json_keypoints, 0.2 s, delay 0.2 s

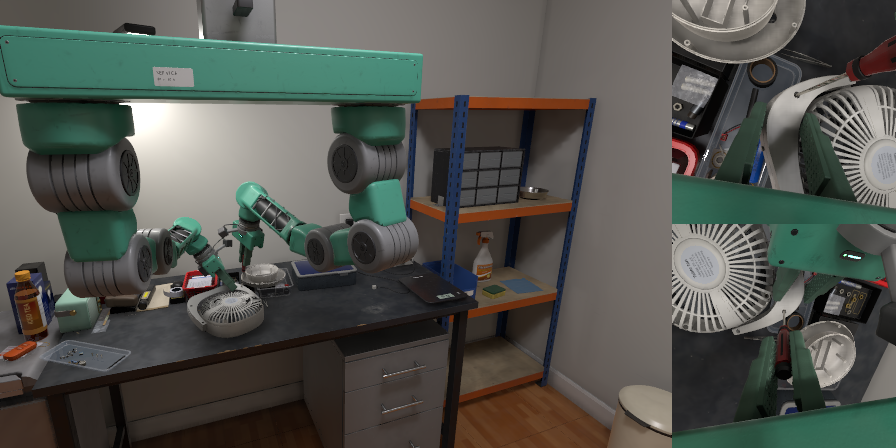R 513 -49 158, 24 13 -96, 88 39 27, 14. L 542 -13 72, -1 -54 -84, -100 -4 4, 36. Base. Camera -687 95 623, 90 -35 -27, -36 -93 0
{"right": {"points": [483.8, -64.7, 273.6, 497.7, -56.1, 153.6, 527.5, -42.8, 162.7]}, "left": {"points": [544.1, 51.8, 172.5, 514.3, -14.5, 73.0, 570.4, -12.4, 70.7]}, "base": [0.0, 0.0, 0.000]}

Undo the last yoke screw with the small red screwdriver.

{"right": {"points": [484.4, -64.1, 270.4, 503.5, -47.7, 152.7, 522.9, -50.2, 157.2]}, "left": {"points": [544.7, 52.1, 173.3, 516.3, -14.3, 73.9, 568.9, -12.3, 71.5]}, "base": [0.0, 0.1, 0.000]}
